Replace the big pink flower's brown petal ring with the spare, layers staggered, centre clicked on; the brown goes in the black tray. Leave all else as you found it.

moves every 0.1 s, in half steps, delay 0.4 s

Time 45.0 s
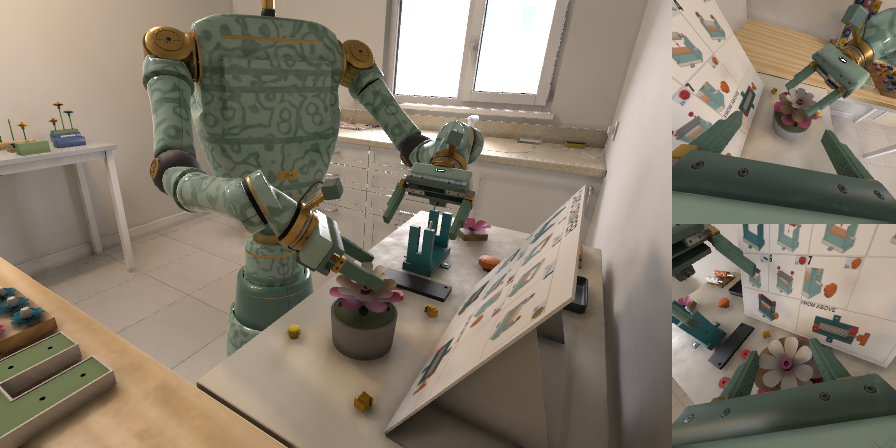C522 R515572379582556508510500400070e421546428 L534559397454555430416500555110e555547506

hold
hold
R482496482 L481506486
R460494464 L463514471
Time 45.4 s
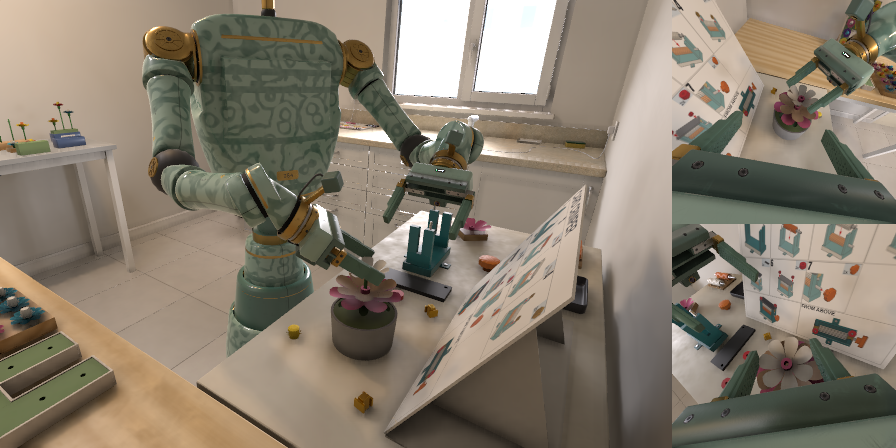C522 R515569379582556508510500400070e420545427 L534559397454555430416500555110e555547506

R442494446 L444520455
R432494439 L432524447
R429492436 L428526444501498498500
R431492437 L432528447e441498452
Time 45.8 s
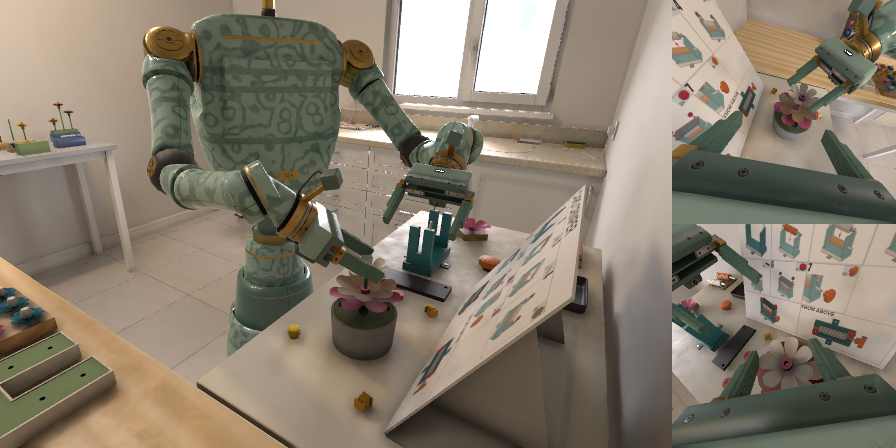C522 R515569379582556508510500400070e419545426 L533559397454554430416500555110e554547505

R442492446500498500500 L452534464e450502469
R457494461 L472536482
R478496481500500500500 L489524495
L498506499
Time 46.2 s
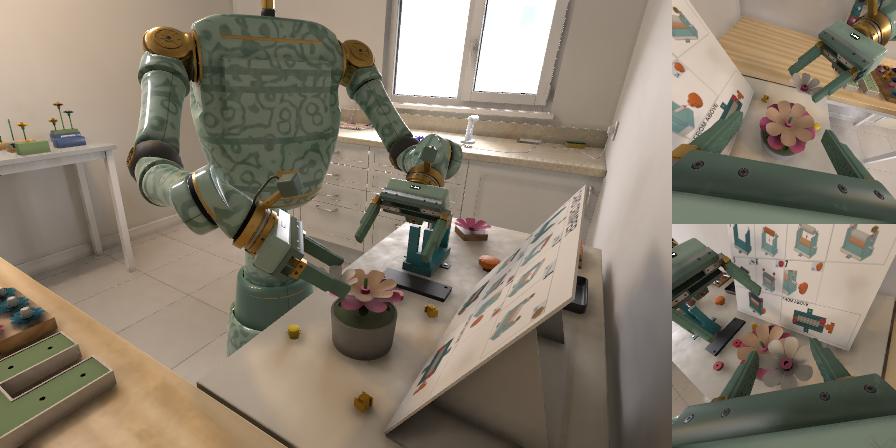C522 R502568367582556508510500400070e413539420 L521564387454555430416500555110e545547495

R500500500
hold
hold
hold
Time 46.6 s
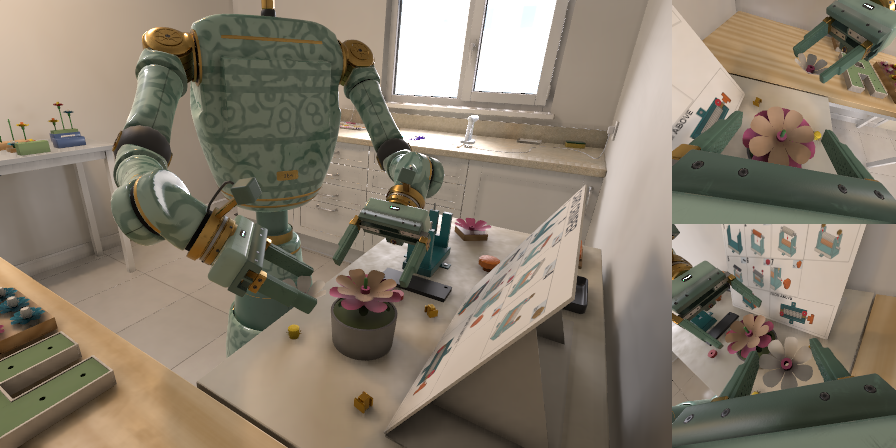C522 R491566356583556509511500401070e412533416 L512571379455555430416500554110e537548490

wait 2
L488508490
L480520482
L483526487
L493526496
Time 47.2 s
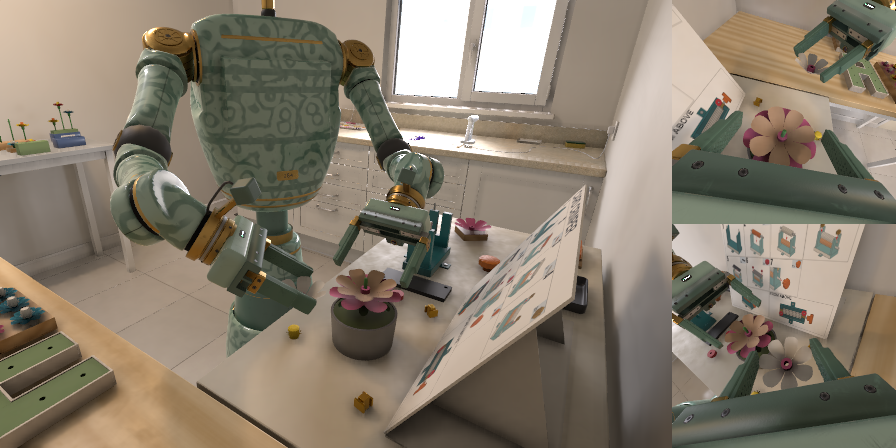C522 R491566356583556509510500401070e412533416 L512571379455555430416500554110e537547490

L499514502
L501504502
hold
L500498500500500500486
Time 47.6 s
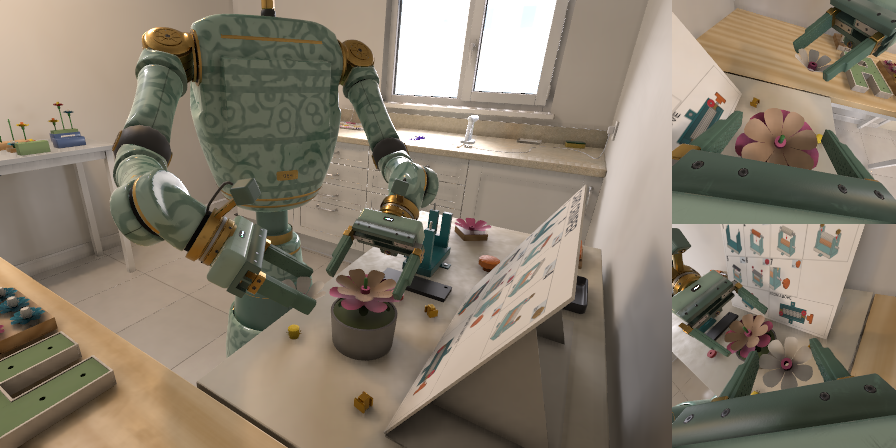C522 R490566356583556509510500401070e412533416 L509576376455555430416500554110e534547487

L499498502
hold
hold
hold
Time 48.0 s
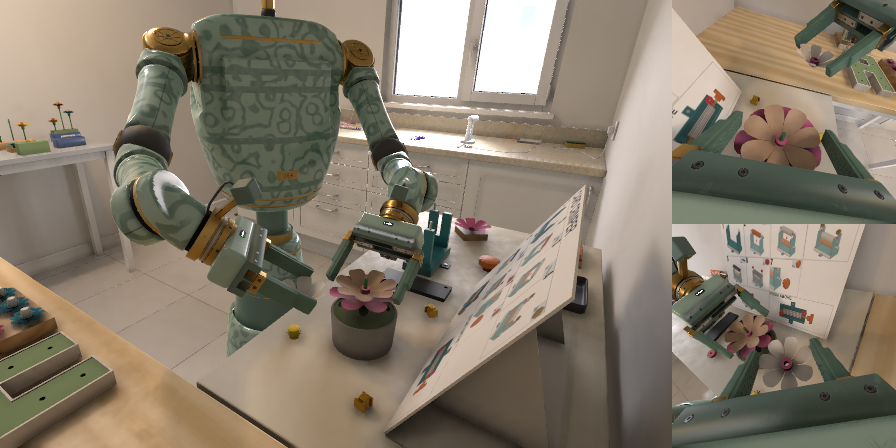C522 R491566356583556509510500401070e412533416 L509577376455555430416500554109e533547487

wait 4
L499498502
hold
hold
L499490502
L499482502
L499480502
L500480500
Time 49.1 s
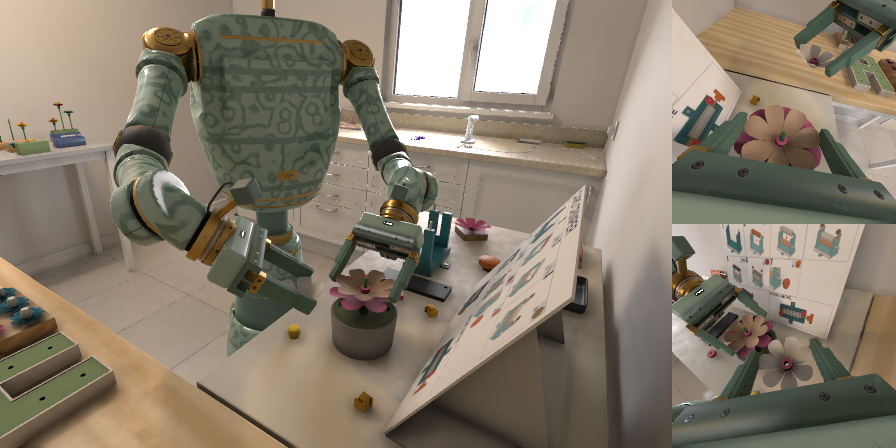C522 R491566356583556509510500401070e412533416 L509577376455555430416500554098e533547488

L500480500
L499480502
L499476502
L500476500
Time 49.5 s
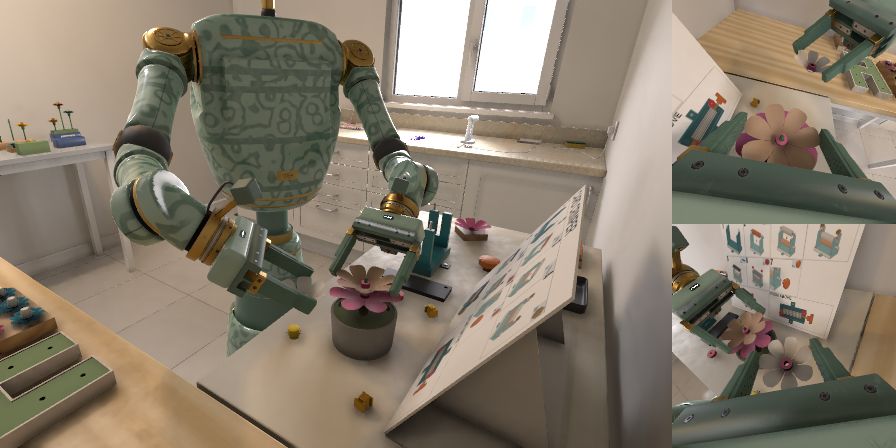C522 R491566356583556509510500401070e412533416 L509574377455555430416500554099e534547488

L500484500
hold
hold
hold
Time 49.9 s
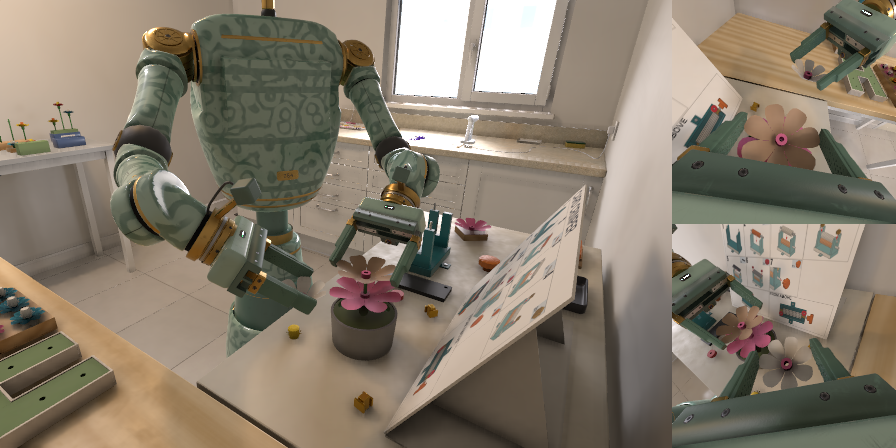C522 R491566356583556509510500401070e412533416 L509570377455555430416500554098e536546487

L518478509502496501500
L540456520502492501500e527498514
L557438526502490499500e540494520
L566428531504488499500e551486519
L570424530506488500500e555480518
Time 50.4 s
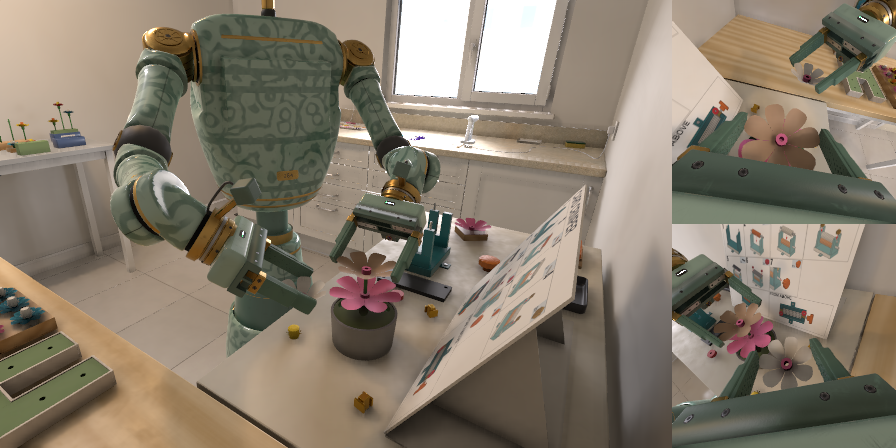C522 R491566356583556509510500401070e412533416 L509568376455555430416500554098e536545487

L572424531506486500500e554474515
L574422533504486499500e553470517
L577426536504486499500
L580434539504486499500
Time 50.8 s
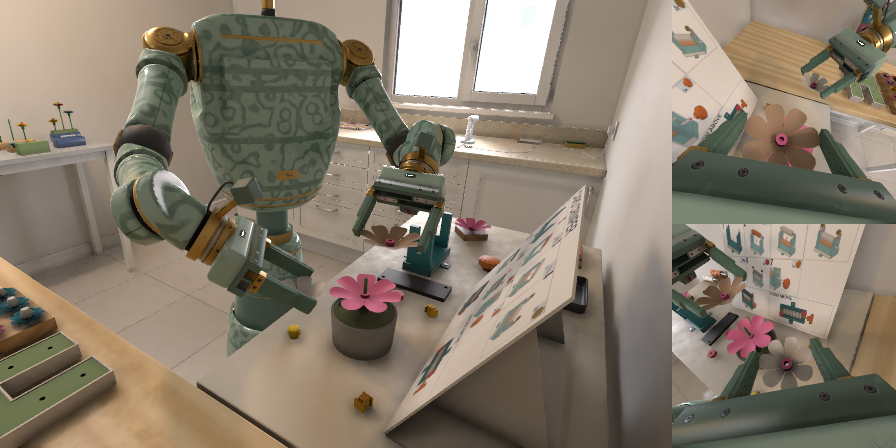C522 R491566356583556509510500401070e412533416 L520556382460557428412499548098e545544491

L586444541506486500500
L590456542506486500500
L593466545504486499500e540476534
L597478548504486499500e535482537
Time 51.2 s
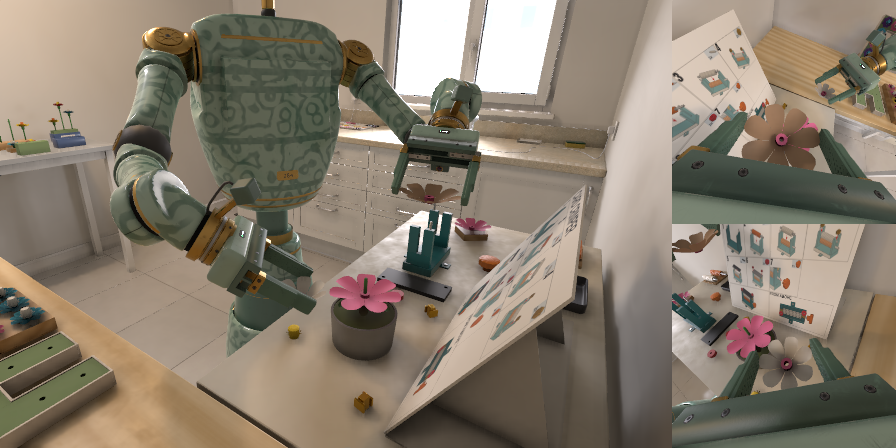C522 R491566356583556509510500401070e412533416 L536540390468560426408498538098e556538495

L598490549506486500500e534484541
L598498549506486500500e532484542
L598500549505488497500e530484542
L598502549505486497500e526484541
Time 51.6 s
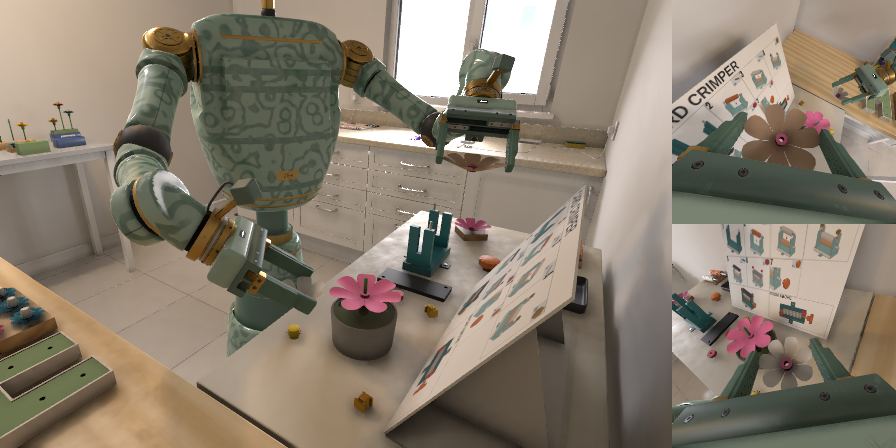C522 R491566356583556509510500401070e412533416 L556530399477563426404497527098e567531503

L597510548506486500500e523484538
L593524545506484500500e515492535
L589542544507482498500e509504534
L576564538507482498500
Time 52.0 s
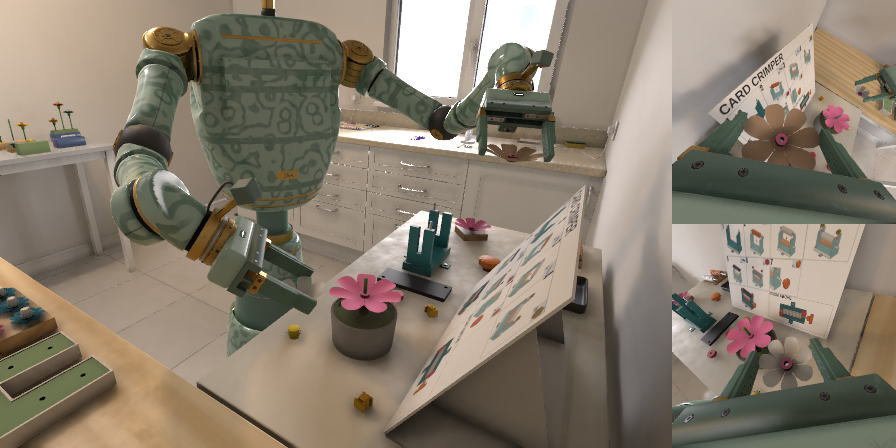C522 R491566356583556509510500401070e412533416 L578529410485566427402497517098e574528512

L560584531507484498500
L543596523505484497500
L531602517505484497500
L523604513506486500500
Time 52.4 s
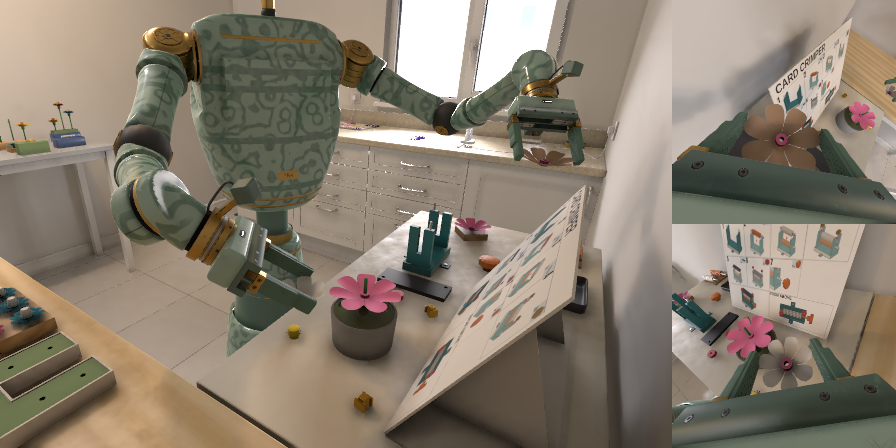C522 R491566356583556509510500401070e412533416 L599534420494570428400497505098e577526520

L521606512506486500500e473538499
L520608512505486497500e470540496
L518602511505486497500e471534492
L514586510504490499500
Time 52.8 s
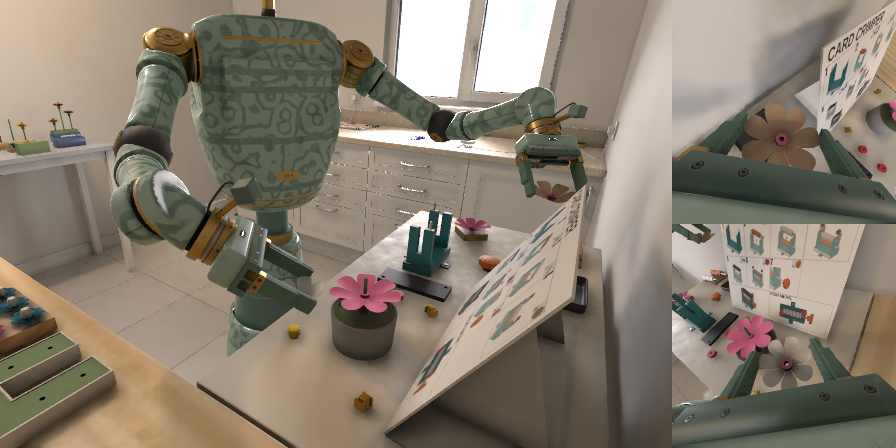C522 R491566356583556509510500401070e412533416 L609552425502572431400498495098e575533525

L509566507502494499500
L503536503
hold
hold
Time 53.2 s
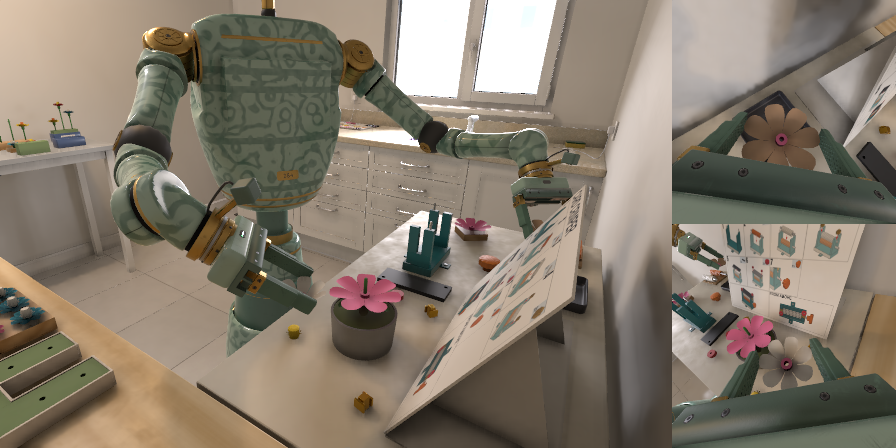C522 R491566356583556509510500401070e412533416 L614578428510575435401499483098e569541524

hold
hold
L502510484502500501500
L505522468
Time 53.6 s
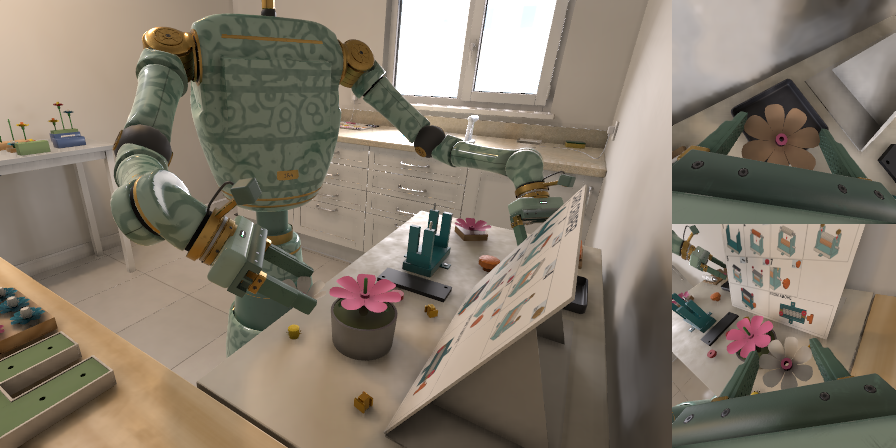C522 R491566356583556509510500401070e412533416 L616587428512576436402499481098e567543522

L504530455502500501500
L504534455
L501538473
L500538492500500500500
L500528500
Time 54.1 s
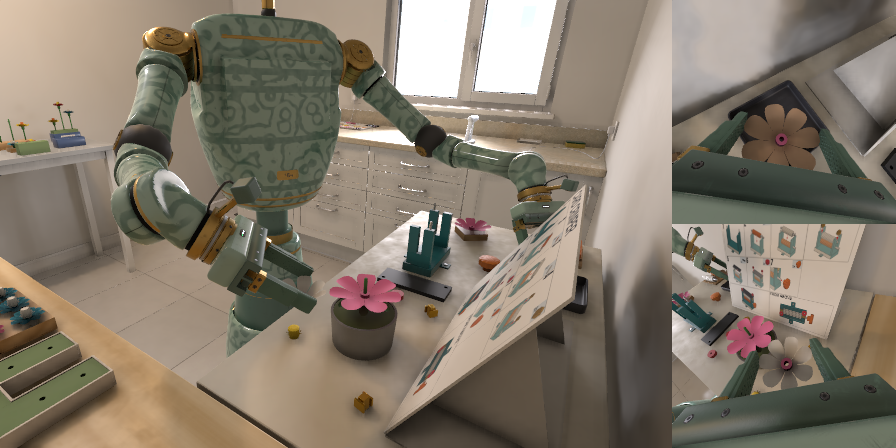C522 R491566356583556509510500401070e412533416 L616589426512576437402499480098e566542517

L498516499
L500508500
hold
hold
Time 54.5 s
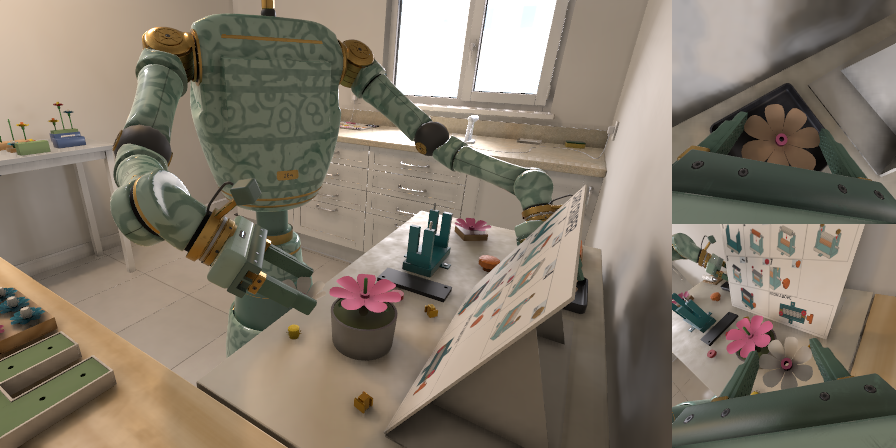C522 R491566356583556509510500401070e412533416 L617598418512577437402499481098e564538505

hold
L498498501500500500506
hold
hold
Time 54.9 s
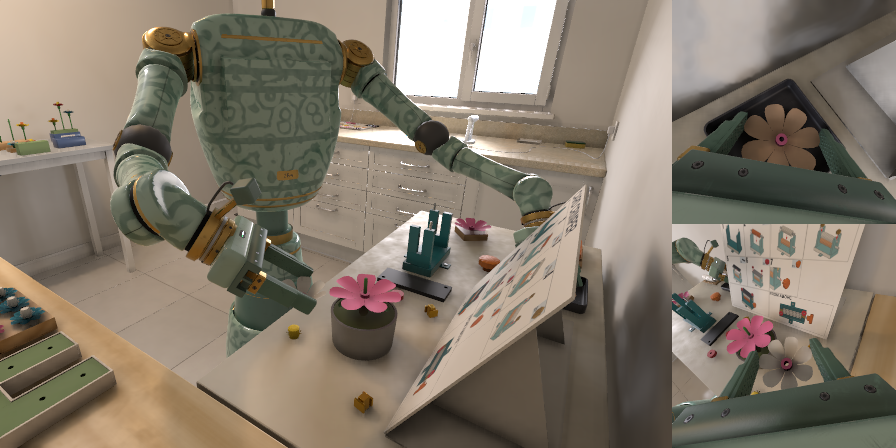C522 R491566356583556509510500401070e412533416 L617600418512577437402499480098e563537503

hold
hold
hold
hold
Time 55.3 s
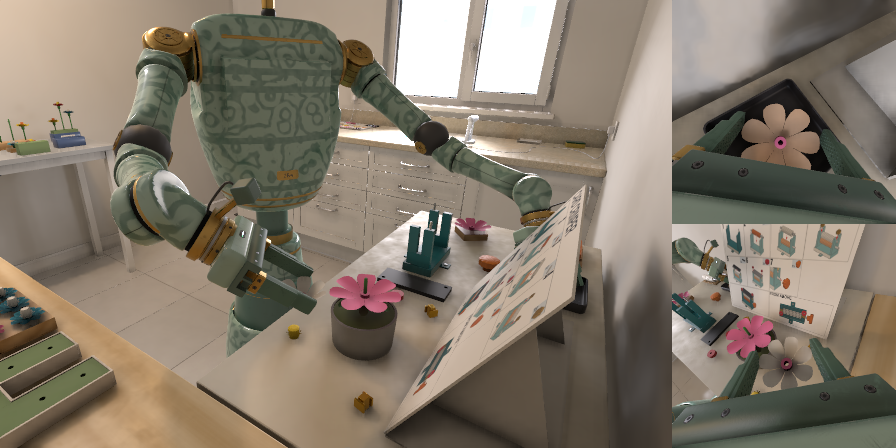C522 R491566356583556509510500401070e412533416 L617600418512577437402499480104e563538504

hold
L502480501
L501462504
L497464526498504499500
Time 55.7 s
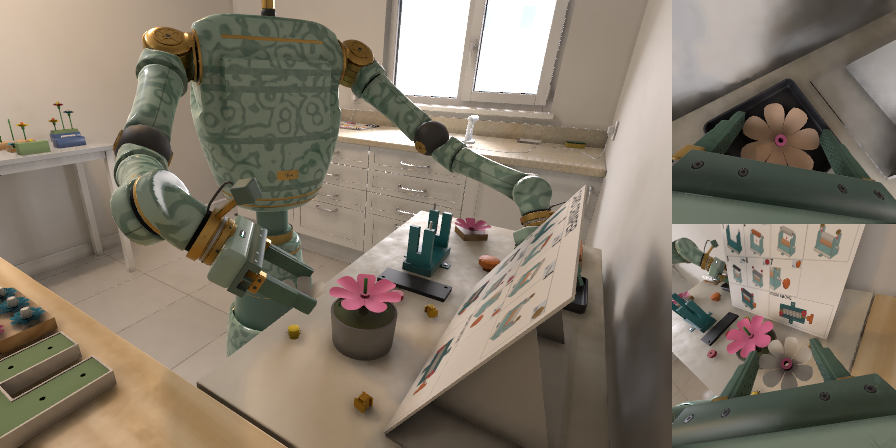C522 R491566356583556509510500401070e412533416 L617600418512577437402499480104e563538504

L492474552494506500500e509534579
L485474575492510500500e508538604
L481472590490514499506
L478474600490514499500
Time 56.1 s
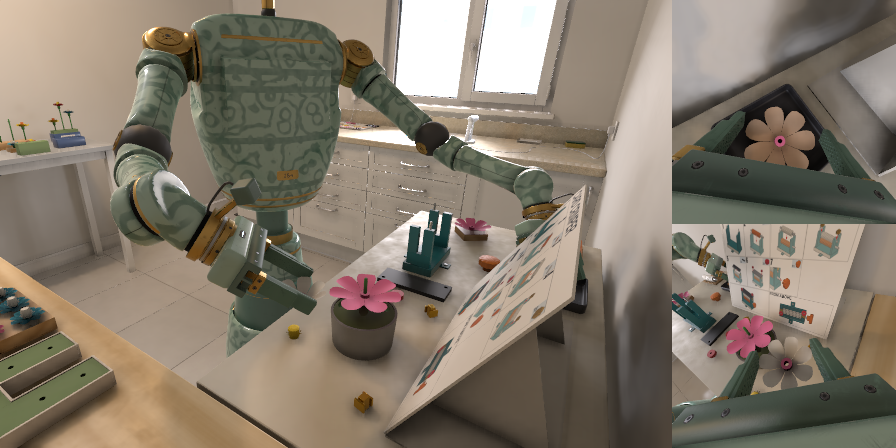C522 R491566356583556509510500401070e412533416 L617595419512577437402499481104e564538507

L477476602489514501500
L478480600489516501500e494500609
L477484602490516499500e485498604
L476490601490514499500
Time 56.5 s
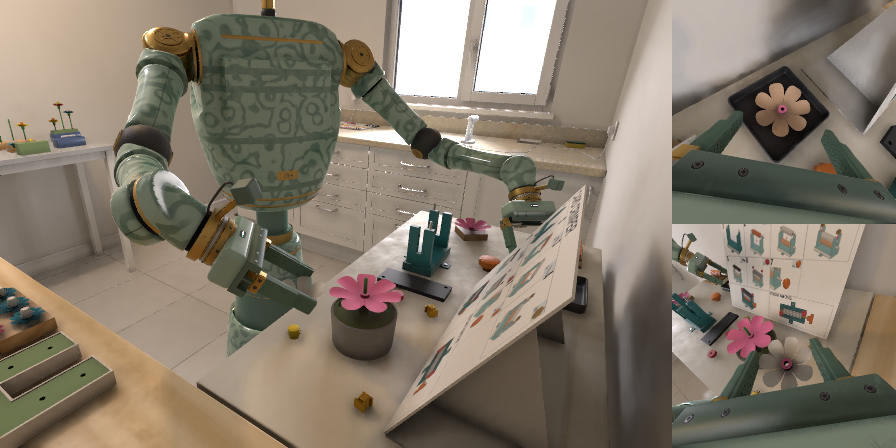C522 R491566356583556509510500401070e412533416 L613590436507573432401499489110e566545528

L475494603489514501500
L477496604489516501500
L477496604489516501500e463490579
L477496602490514499500
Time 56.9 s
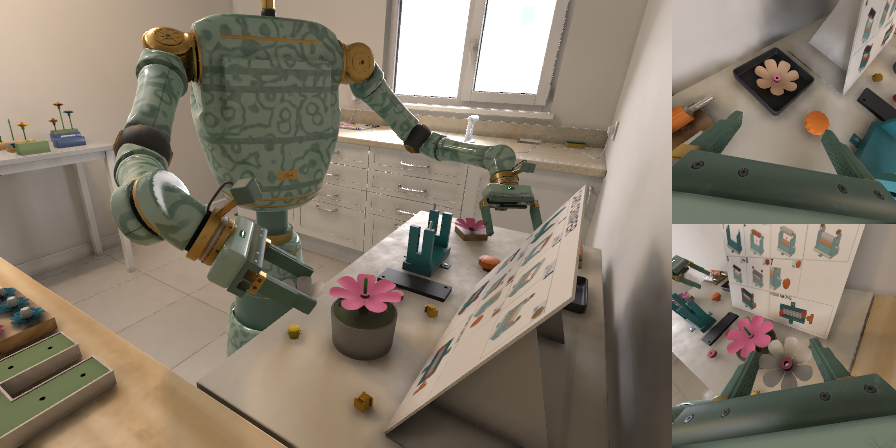C522 R491566356583556509510500401070e412533416 L607586458499568427400499500110e564546553

L478500600490514499500
L482508578492510500500
L489516553494506500500
L496512528
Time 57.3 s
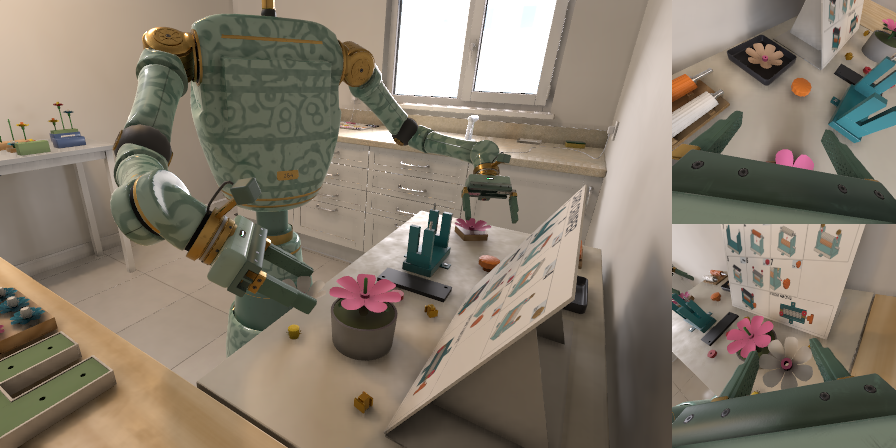C522 R491566356583556509510500401070e412533416 L601585480491562422401499511110e558543573

L499504510500502500500
hold
hold
hold
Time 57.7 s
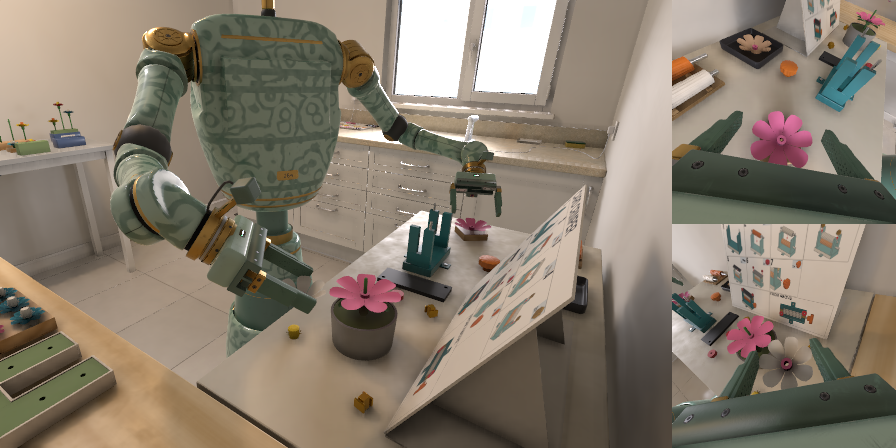C522 R491566356583556509510500401070e412533416 L598587494486558420401500517110e550542583

L494518486500502500500
L489536474500504500500
L491540481
L496534493500502500500
L498518499
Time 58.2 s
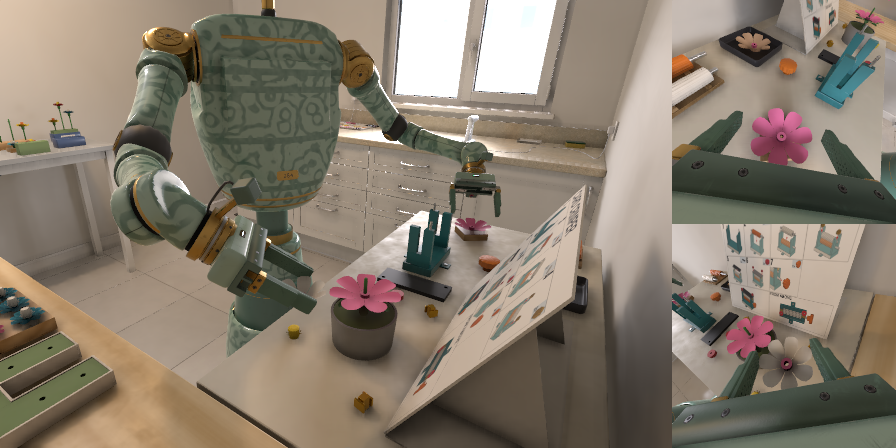C522 R491566356583556509510500401070e412533416 L598588495485558420402500518110e550541583

L498506501
hold
hold
L500498500500500500486
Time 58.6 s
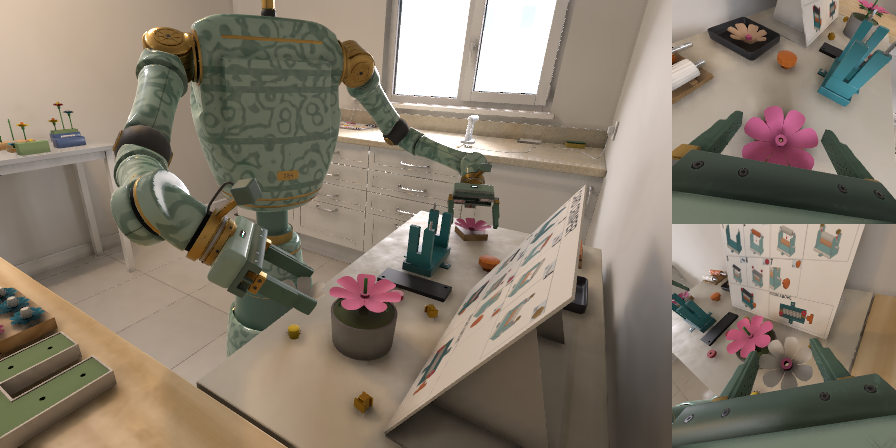C522 R491566356583556509510500401070e412533416 L596596491483558420402500520110e551545579

hold
hold
hold
hold
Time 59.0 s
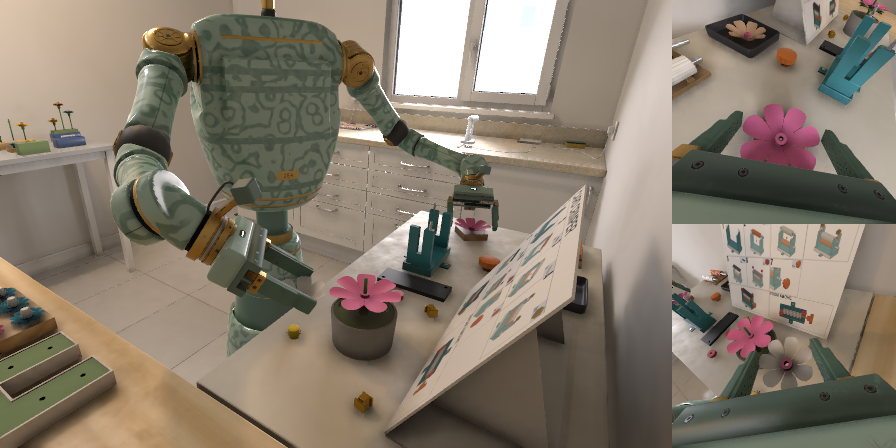C522 R491566356583556509510500401070e412533416 L596596491483558420402500520110e550545579

hold
L500492500
L500484500
L499478502
L499478502
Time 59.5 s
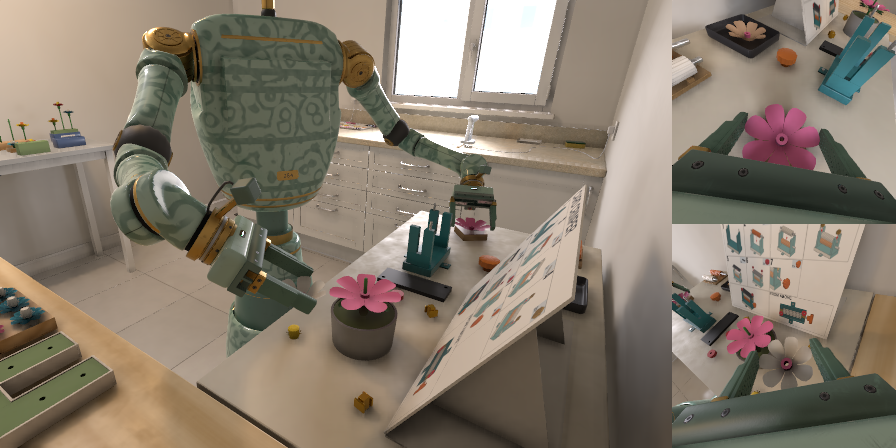C522 R491566356583556509510500401070e412533416 L596596491483558420402500520097e551545579

L500486500
hold
hold
L492474492e499498504
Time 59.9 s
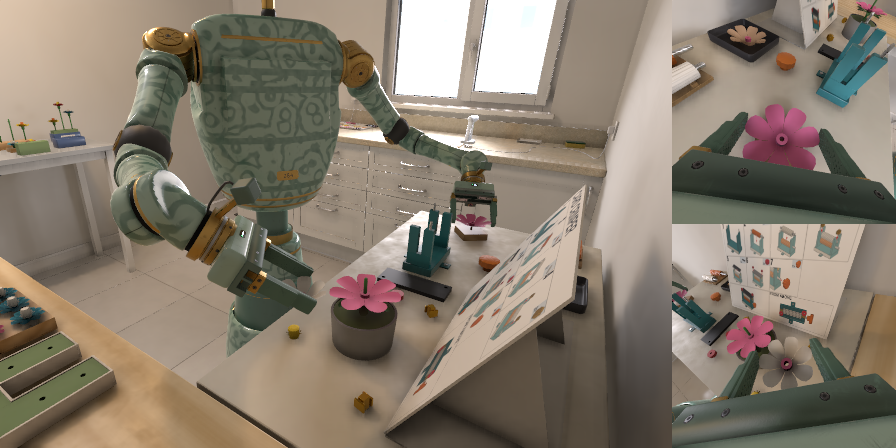C522 R491566356583556509510500401070e412533416 L596593491483558421402500520097e551544580

L485448481500502500500e502492507
L477428471500506500500
L473416463498508499500
L465418455498508499500
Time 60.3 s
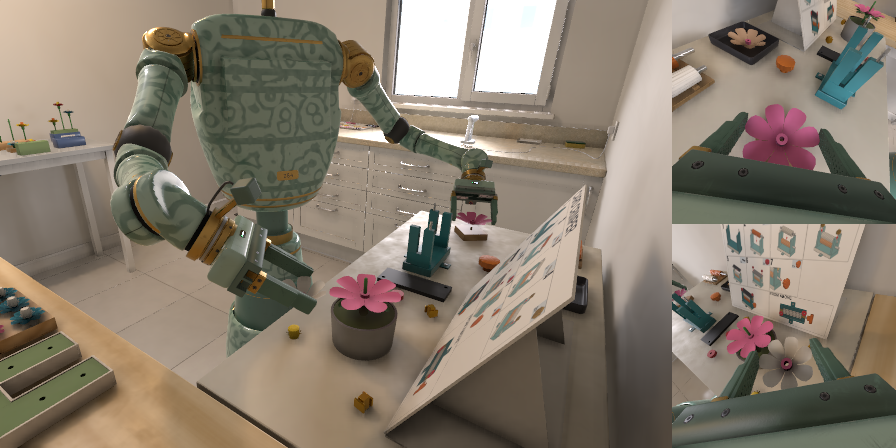C522 R491566356583556509510500401070e412533416 L596591491483558421402500520097e551543580

L458424444500508500500
L450436434500508500500
L445452428498508499500
L441470423498508501500e525510457
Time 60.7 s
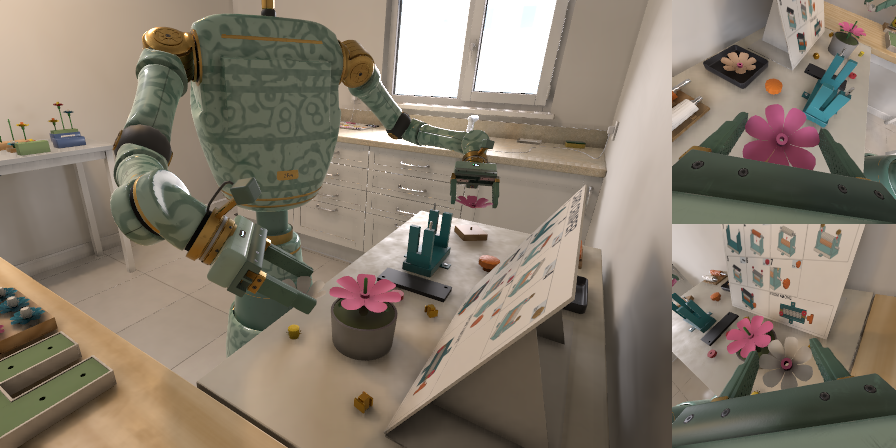C522 R491566356583556509510500401070e412533416 L591575484480558421403500525097e553540582

L437482420498508501500e522518446
L438490418498508499500e519520439
L438496418500506500500e517522432
L436500417500506500500e511526426
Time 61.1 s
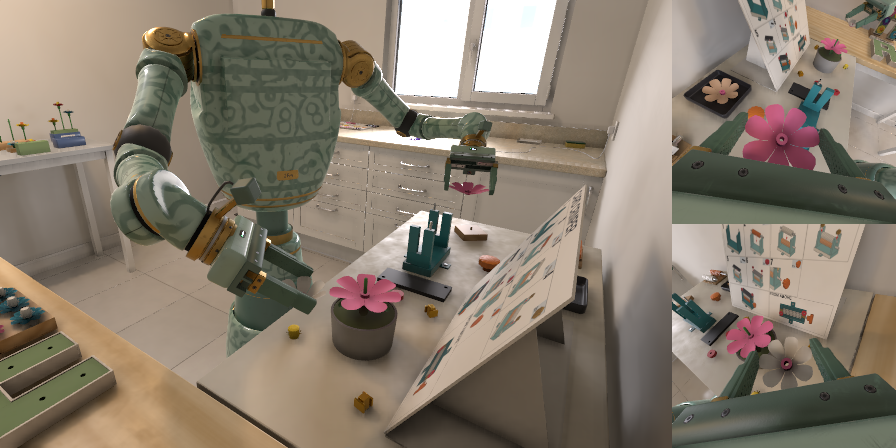C522 R491566356583556509510500401070e412533416 L579563469476558422405500530097e560537578

L436500417498508499500e503528422
L436500417498508499500e497530416
L434500417500506500500
L434500417500506500500
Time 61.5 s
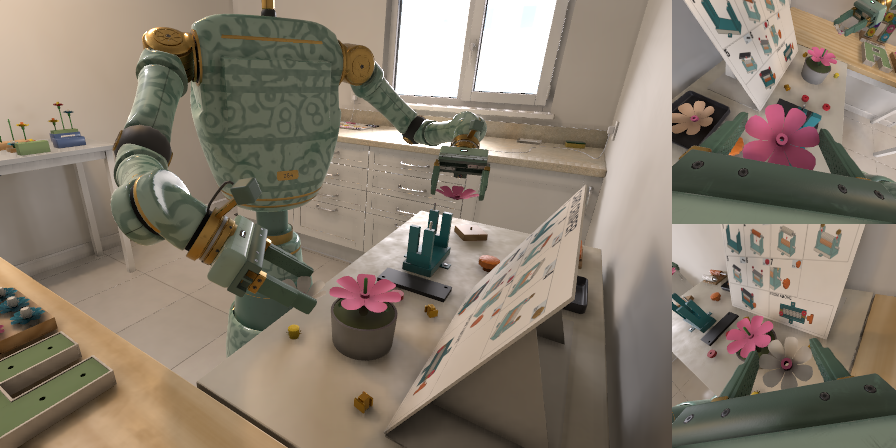C522 R491566356583556509510500401070e412533416 L567561454472558424406500535097e565541565

L434502417500508500500
L434504417500508500500
L436504417498508499500
L436504417498506499500e462512412
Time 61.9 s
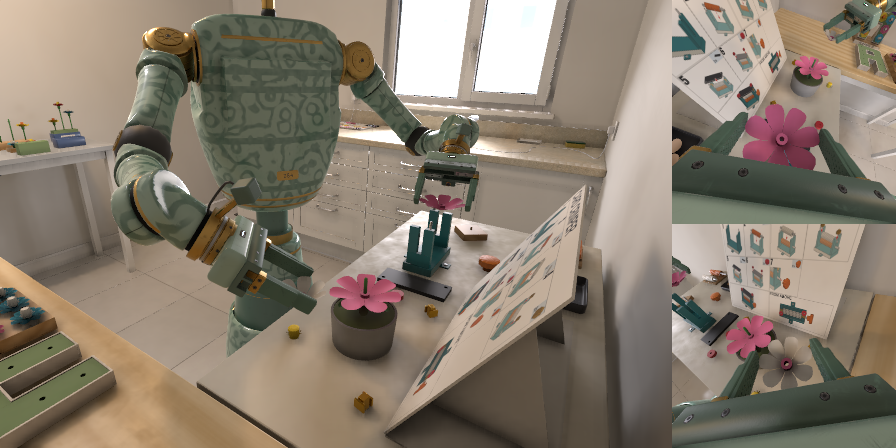C522 R491566356583556509510500401070e412533416 L552561433468558425408501540097e565547547

L434504419500506500500e459508411
L432506418500508500500e458502413
L434508419500508500500
L434508419500508500500
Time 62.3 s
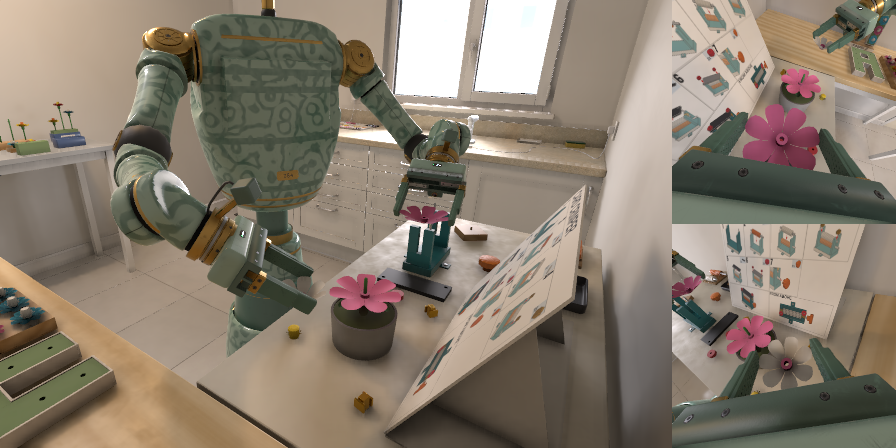C522 R491566356582556509510500401070e412533416 L539562415463557427411501545097e561550527

L435508419498506499500
L434508419498506499500
L436510424500508500500
L452520443
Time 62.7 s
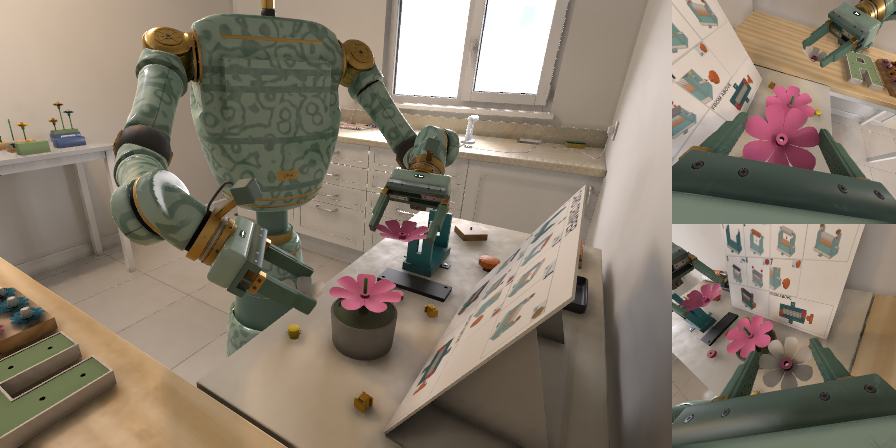C522 R491566356583556509510500401070e412533416 L525563397459557429413500550097e553550508

L468528466
L483520485498502499500
hold
hold
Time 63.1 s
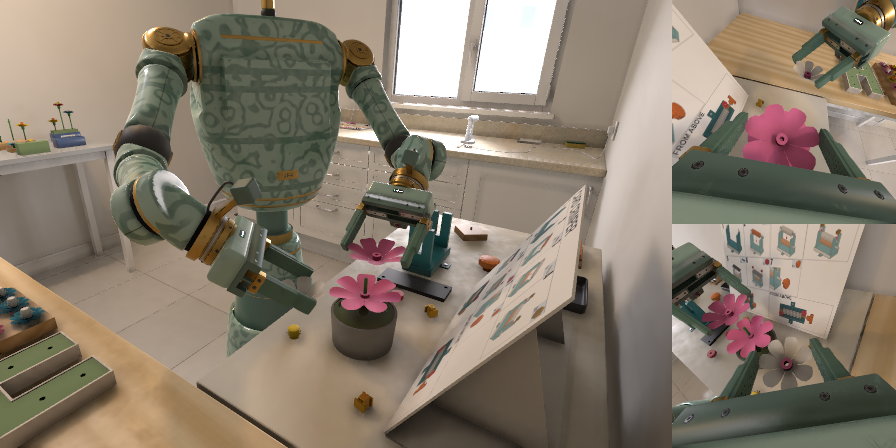C522 R491566356583556509510500401070e412533416 L513565381456557431416501554097e542545491

hold
hold
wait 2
L499506502502500501500
L499510502
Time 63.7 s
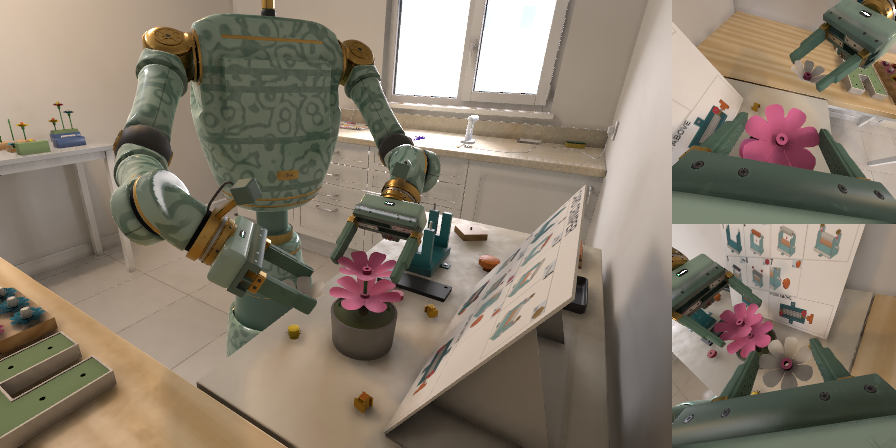C522 R491566356583556509510500401070e412533416 L509569376455557431416501555097e538544486

L499508502
L499506502
L500506500
L500506500
L500504500
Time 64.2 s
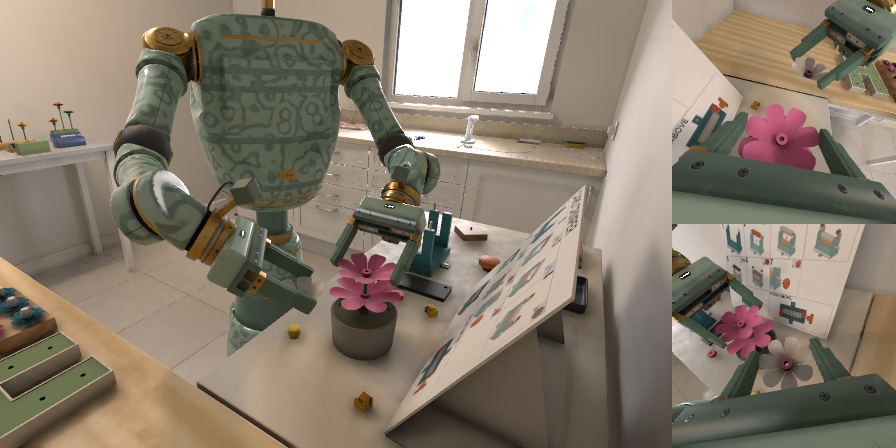C522 R491566356583556509510500401070e412533416 L509570377455557431416500555097e537544486

L499504502
hold
hold
hold
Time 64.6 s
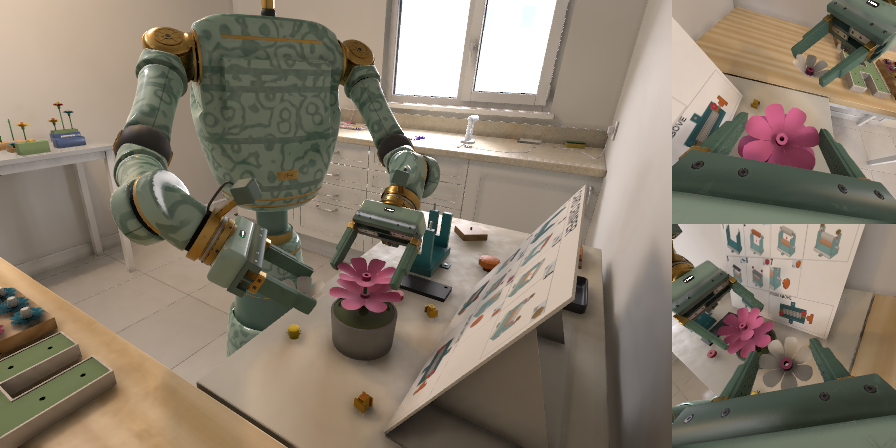C522 R491566356583556509510500401070e412533416 L509572377455557431416500555097e537544486

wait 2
L500502500
L499504502
L499504502
L499504502
L499504502
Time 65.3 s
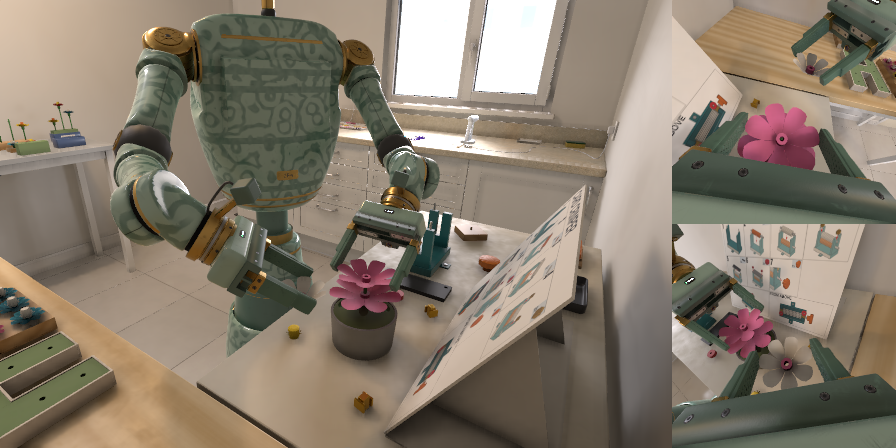C522 R491566356583556509510500401070e412533416 L509572377455557431416500555097e537544487

L500506500
L500506500
L499504502
L499504502
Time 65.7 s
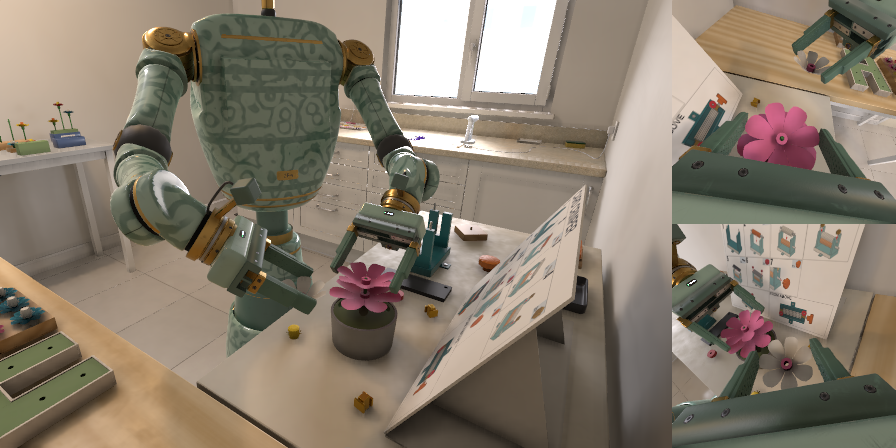C522 R491566356583556509510500401070e412533416 L509573377455557431416500555097e536545487

L499504502
L500504500e492504500
L500504500
L499504502
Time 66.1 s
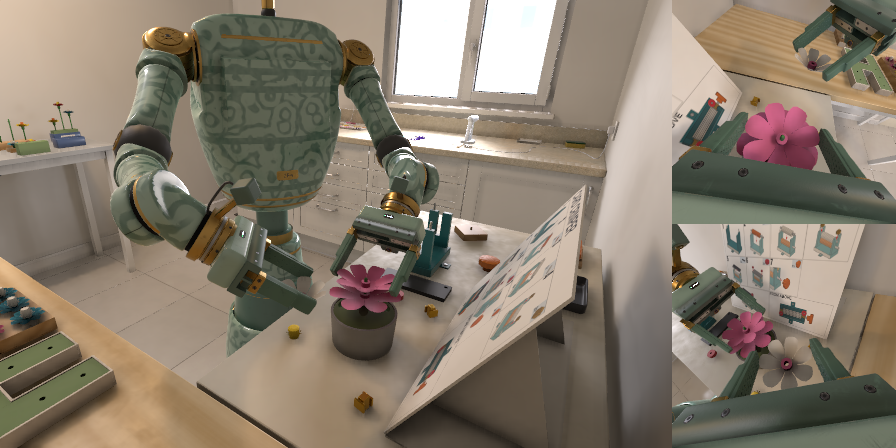C522 R491566356583556509510500401070e412533416 L509574377455557431416500555097e536545487

L499504502
L499504502
L500504500
hold
